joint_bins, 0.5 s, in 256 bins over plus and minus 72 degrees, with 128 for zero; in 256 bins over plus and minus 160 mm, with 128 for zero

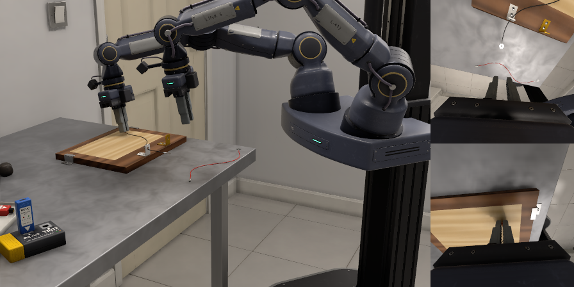R joints 19 72 37 34 -44 88 -127, 647 -274 889, -12 20 -97, -78 -63 -3, 4. L joints -31 59 -20 58 -1 82 161, 552 29 987, -17 5 -98, -62 -78 7, 18. Torso joints 541. Camera 1016 1336 1372, -36 -88 -31, -92 38 -1

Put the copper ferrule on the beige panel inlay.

128 128 127 127 127 129 127 1 128 128 128 128 128 128 128 42 128
